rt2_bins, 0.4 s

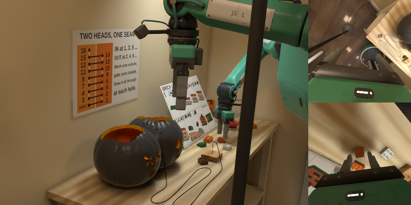R 271 -442 804, 0 -1 -100, -27 96 -1, 49. L 566 418 1164, 0 0 -100, 0 -100 0, 110. Base. Camera 636 1219 1345, -2 -97 -24, -100 1 5

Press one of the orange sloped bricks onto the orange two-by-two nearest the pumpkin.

0 128 128 111 128 128 128 140 128 128 128 128 128 128 0 128 128 128
